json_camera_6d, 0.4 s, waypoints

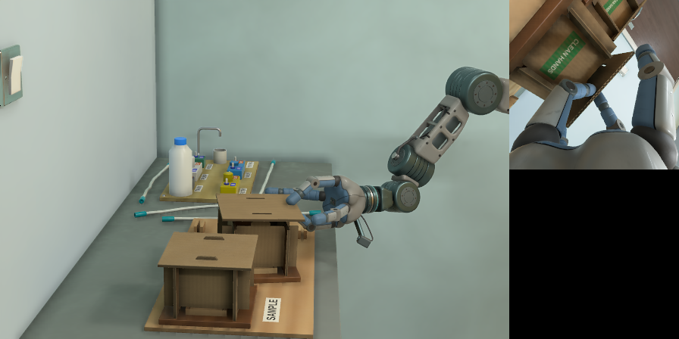R 79 73 1723, -89 5 -44, 7 -97 -25, 0, tips 0 -9 156, 97 0 156, 0 8 157, -98 0 156. Base. Camera 651, 1 -97 -26
{"arm": {"position": [0.079, 0.073, 1.723], "rotation": [0.442, 0.251, -0.861, 0.066, -0.967, -0.248], "gripper": 0.000, "thumb": [0.000, -0.009, 0.156], "index": [0.097, 0.000, 0.156], "middle": [0.000, 0.008, 0.157], "ring": [-0.098, 0.000, 0.156]}, "base": [0.000, 0.000, 0.000]}

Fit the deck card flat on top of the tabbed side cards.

{"arm": {"position": [0.078, 0.078, 1.720], "rotation": [0.432, 0.243, -0.869, 0.030, -0.966, -0.256], "gripper": 0.000, "thumb": [0.000, 0.011, 0.143], "index": [0.098, 0.000, 0.156], "middle": [0.000, -0.023, 0.132], "ring": [-0.097, 0.000, 0.156]}, "base": [0.000, 0.000, 0.000]}
